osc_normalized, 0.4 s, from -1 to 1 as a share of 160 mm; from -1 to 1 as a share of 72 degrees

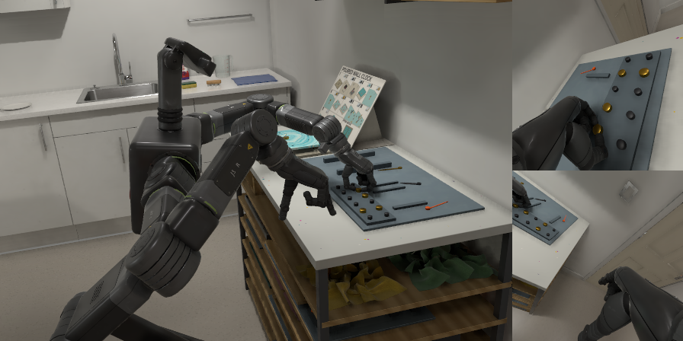R 340 -339 185, 0 1 -100, 100 0 0, 65, tips 15 -9 124, 15 99 126, 7 44 74, -10 40 66, -21 39 60. L 580 110 12, 1 0 -100, -87 49 0, 7, tips 18 -30 106, 18 -61 107, 6 -44 73, -10 -41 66, -21 -39 59. Base. Camera 181 -1267 645, 5 93 -36, 99 -9 -7

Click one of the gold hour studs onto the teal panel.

[0.000, 0.000, 0.000, 0.000, 0.000, 0.000, -0.35, 0.000, 0.000, 0.000, 0.000, 0.000, 0.000, 0.000, 0.000, 0.000, 0.000, 0.000, 0.000, 0.000, 0.000, 0.000, 0.001, 0.000, 0.028, 0.000, 0.000, 0.000, 1.00, -0.001, -0.018, -0.006, 0.003, 0.031, -0.010, 0.000, 0.000, -0.023, 0.000, 0.001, -0.022, 0.004, 0.000, -0.020, 0.000, 0.000, 0.000]
